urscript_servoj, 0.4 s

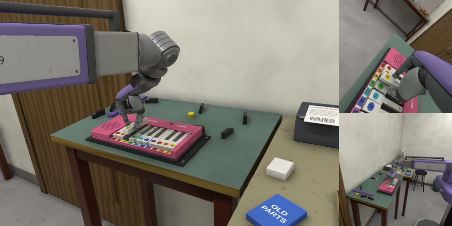R joints 17 83 84 36 -89 -102, 587 -50 920, 0 -1 -100, 13 99 -1, 1, tips 15 33 122, 16 64 122, 7 34 78, -8 29 70, -17 31 63. Torso joints 694. Base. Camera 31 -453 1214, 83 42 -37, 43 -90 -7
servoj([0.2923, 1.4431, 0.084, 0.6290, -1.5600, -1.7737])
rq_move(252)
set_thumb([0.015, 0.033, 0.122])
set_index([0.016, 0.064, 0.122])
set_middle([0.007, 0.034, 0.078])
set_ring([-0.008, 0.029, 0.070])
set_little([-0.017, 0.031, 0.063])
set_torso([0.694])
set_base([0.000, 0.000, 0.0000])

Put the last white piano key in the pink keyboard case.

servoj([0.2880, 1.4397, 0.089, 0.6260, -1.5690, -1.7610])
rq_move(254)
set_thumb([0.015, 0.037, 0.120])
set_index([0.015, 0.060, 0.122])
set_middle([0.006, 0.034, 0.077])
set_little([-0.016, 0.031, 0.063])
